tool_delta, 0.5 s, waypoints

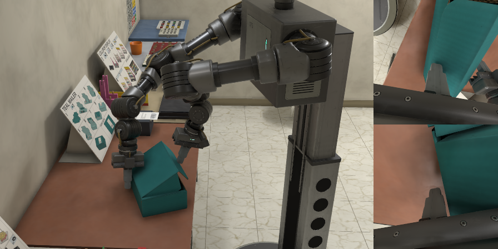R -230 962 1406, -5 96 -28, 95 13 30, 0. L -36 878 1443, -36 93 3, -90 -34 -28, 0. Camera 1006, -1 45 89, 100 1 0

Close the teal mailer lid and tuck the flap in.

R501500501501500500500 L503520521500500500501
